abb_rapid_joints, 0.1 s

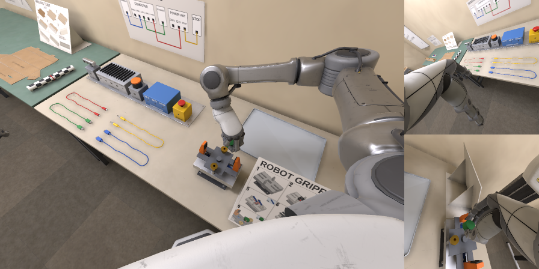R joints 62 56 -75 102 -75 101 50, 418 -220 216, 0 0 -100, -99 -16 0, 19, tips 16 33 133, 26 68 135, 7 68 135, -11 46 60. L joints 1 80 7 144 61 -81 53, 473 400 372, 0 0 -100, -100 0 0, 104, tips 9 10 133, 25 -112 135, 6 -113 135, -11 -113 131. Torso joints 844. Base. Camera 125 -20 733, 56 -18 -81, -30 -95 0
T_ROB_R: MoveAbsJ [62.3,55.8,-74.5,102.3,-74.9,101.1,50.0], vmax, fine, tool0;
T_ROB_R: g_MoveTo 18.6;
T_ROB_R: Set_thumb [15.8,33.5,133.5];
T_ROB_R: Set_index [26.3,68.5,134.7];
T_ROB_R: Set_middle [6.9,68.1,134.7];
T_ROB_R: Set_ring [-10.7,46.3,60.1];
T_ROB_L: MoveAbsJ [1.3,80.2,7.3,144.2,61.4,-80.7,53.2], vmax, fine, tool0;
T_ROB_L: g_MoveTo 103.7;
T_ROB_L: Set_thumb [8.8,9.9,133.1];
T_ROB_L: Set_index [24.9,-112.4,134.9];
T_ROB_L: Set_middle [6.5,-112.6,135.3];
T_ROB_L: Set_ring [-11.3,-113.2,131.3];
Set_torso [844.3];
Set_base [0.0,0.0,0.0];

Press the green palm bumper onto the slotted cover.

T_ROB_R: MoveAbsJ [63.1,49.8,-77.3,100.9,-78.0,100.9,48.4], vmax, fine, tool0;
T_ROB_R: g_MoveTo 3.6;
T_ROB_R: Set_thumb [13.8,50.5,128.5];
T_ROB_R: Set_index [24.3,60.5,132.7];
T_ROB_R: Set_middle [6.9,61.1,131.7];
T_ROB_R: Set_ring [-10.7,45.9,60.2];
T_ROB_L: MoveAbsJ [1.3,80.2,7.5,144.3,61.5,-80.7,53.3], vmax, fine, tool0;
